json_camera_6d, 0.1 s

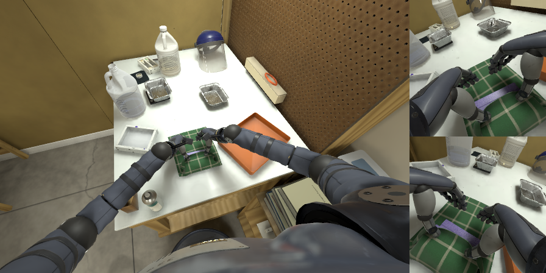R -14 45 807, -34 67 66, -40 -74 54, 78, tips 15 -1 124, 21 93 126, 4 92 125, -13 92 122, -28 94 107. L -85 62 794, 38 49 79, 19 79 -58, 78, tips 16 1 125, 21 -93 125, 4 -92 125, -13 -91 122, -27 -92 108. Base. Head -15 55. Camera 1601, 0 -57 -82
{"right": {"position": [-0.014, 0.045, 0.807], "rotation": [-0.848, 0.078, -0.524, -0.403, -0.738, 0.542], "gripper": 0.078, "thumb": [0.015, -0.001, 0.124], "index": [0.021, 0.093, 0.126], "middle": [0.004, 0.092, 0.125], "ring": [-0.013, 0.092, 0.122], "little": [-0.028, 0.094, 0.107]}, "left": {"position": [-0.085, 0.062, 0.794], "rotation": [0.907, -0.366, -0.208, 0.187, 0.793, -0.580], "gripper": 0.078, "thumb": [0.016, 0.001, 0.125], "index": [0.021, -0.093, 0.125], "middle": [0.004, -0.092, 0.125], "ring": [-0.013, -0.091, 0.122], "little": [-0.027, -0.092, 0.108]}, "base": [0.000, 0.000, 0.000], "head": [-0.261, 0.960]}

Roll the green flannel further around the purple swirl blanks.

{"right": {"position": [-0.012, 0.046, 0.803], "rotation": [-0.848, 0.092, -0.522, -0.403, -0.752, 0.522], "gripper": 0.070, "thumb": [0.015, 0.004, 0.124], "index": [0.021, 0.089, 0.126], "middle": [0.004, 0.087, 0.125], "ring": [-0.013, 0.088, 0.122], "little": [-0.028, 0.089, 0.109]}, "left": {"position": [-0.084, 0.064, 0.791], "rotation": [0.915, -0.346, -0.205, 0.178, 0.806, -0.565], "gripper": 0.069, "thumb": [0.015, -0.004, 0.125], "index": [0.021, -0.088, 0.125], "middle": [0.004, -0.087, 0.125], "ring": [-0.013, -0.087, 0.122], "little": [-0.027, -0.089, 0.109]}, "base": [0.000, 0.000, 0.000], "head": [-0.261, 0.960]}
